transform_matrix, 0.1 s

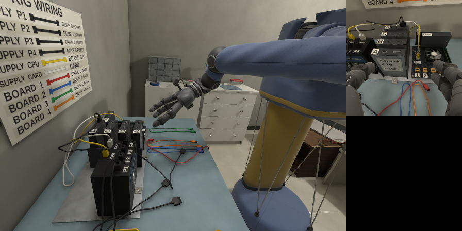R 213 -913 967, 15 -81 -57, -99 -10 -12, 123, tips 0 -74 177, 15 71 178, -15 71 178. Base. Camera 787 -902 1231, -91 9 -41, 7 100 7
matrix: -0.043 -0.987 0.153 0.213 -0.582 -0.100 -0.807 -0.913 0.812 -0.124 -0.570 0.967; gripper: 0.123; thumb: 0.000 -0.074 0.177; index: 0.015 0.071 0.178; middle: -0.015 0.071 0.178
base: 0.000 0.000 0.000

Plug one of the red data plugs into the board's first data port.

matrix: 0.032 -0.976 0.214 0.222 -0.670 -0.180 -0.720 -0.899 0.741 -0.120 -0.660 0.956; gripper: 0.107; thumb: 0.000 -0.068 0.177; index: 0.015 0.059 0.178; middle: -0.015 0.059 0.178
